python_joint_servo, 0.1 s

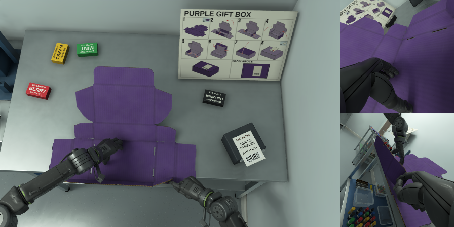R joints 32 64 -38 106 104 -42 -42, 511 -219 867, 21 33 -92, 51 76 39, 0, tips 27 66 79, 25 91 102, 5 34 54, -8 32 49, -19 32 46. L joints 87 27 -97 79 79 -45 16, 622 42 864, 1 -1 -100, -76 65 -1, 67, tips 12 1 105, 17 -77 106, 3 -80 105, -11 -81 102, -23 -81 89. Torso joints 640. Base. Camera 325 -182 2160, 34 1 -94, 5 -100 1
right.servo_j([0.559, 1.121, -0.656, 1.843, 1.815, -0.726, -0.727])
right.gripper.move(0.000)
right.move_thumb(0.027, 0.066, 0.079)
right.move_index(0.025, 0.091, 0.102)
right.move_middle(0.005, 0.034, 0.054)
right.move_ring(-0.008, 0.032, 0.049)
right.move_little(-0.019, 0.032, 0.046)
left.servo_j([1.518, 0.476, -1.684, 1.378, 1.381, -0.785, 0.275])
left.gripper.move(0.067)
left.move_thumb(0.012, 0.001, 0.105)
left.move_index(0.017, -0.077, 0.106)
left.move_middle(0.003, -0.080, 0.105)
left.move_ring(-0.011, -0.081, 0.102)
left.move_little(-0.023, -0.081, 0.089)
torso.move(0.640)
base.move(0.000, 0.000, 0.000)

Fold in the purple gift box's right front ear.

right.servo_j([0.650, 0.926, -0.640, 1.616, 1.928, -0.899, -0.974])
right.move_thumb(0.027, 0.066, 0.080)
right.move_index(0.024, 0.092, 0.102)
right.move_ring(-0.008, 0.031, 0.050)
left.servo_j([1.503, 0.470, -1.691, 1.363, 1.383, -0.780, 0.266])
left.gripper.move(0.052)
left.move_thumb(0.013, -0.007, 0.106)
left.move_index(0.017, -0.075, 0.106)
left.move_middle(0.003, -0.078, 0.106)
left.move_little(-0.023, -0.082, 0.089)
